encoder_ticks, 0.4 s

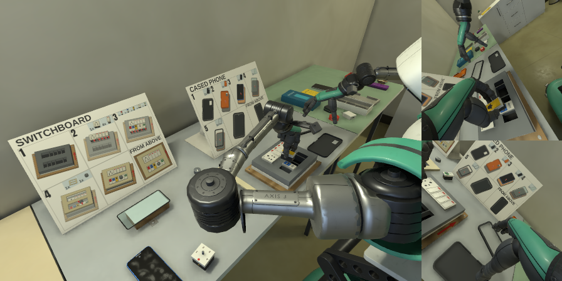R joints 128 84 -115 130 75 -56 31, 470 -248 124, 0 0 -100, 94 34 0, 96, tips 15 -12 123, 21 106 124, 4 106 125, -13 107 122, -28 104 102. L joints 88 49 -77 124 85 -61 0, 408 13 109, -1 0 -100, -27 96 1, 17, tips 15 -31 124, 23 -63 125, 6 -63 125, -10 -43 56, -22 -42 51. Torso joints 180. Camera 17 612 633, 67 -47 -58, -59 -81 -2
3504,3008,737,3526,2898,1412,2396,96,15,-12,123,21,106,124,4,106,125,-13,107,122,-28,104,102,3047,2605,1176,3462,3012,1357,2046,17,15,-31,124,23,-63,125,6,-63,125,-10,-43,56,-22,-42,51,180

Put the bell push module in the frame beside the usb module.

3504,3008,737,3526,2899,1413,2395,96,15,-12,123,21,106,124,4,106,125,-13,107,122,-28,104,102,3036,2553,1169,3438,3023,1360,1991,2,17,-51,117,22,-52,122,5,-53,121,-10,-43,56,-21,-41,51,180
